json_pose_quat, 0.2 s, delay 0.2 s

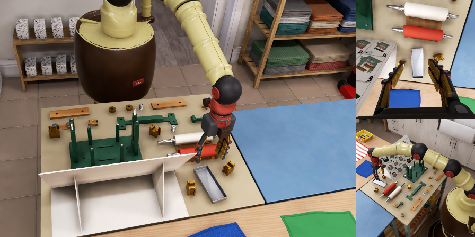R 810 -129 132, -2 0 -100, 23 97 0, 73. Base. Camera 1307 -782 1017, -53 51 -68, 62 78 11
{"arm": {"position": [0.810, -0.129, 0.132], "rotation": [0.008, -0.116, -0.993, 0.001], "gripper": 0.073}, "base": [0.000, 0.000, 0.000]}

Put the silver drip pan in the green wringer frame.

{"arm": {"position": [0.845, -0.127, 0.082], "rotation": [0.001, -0.122, -0.993, 0.002]}}
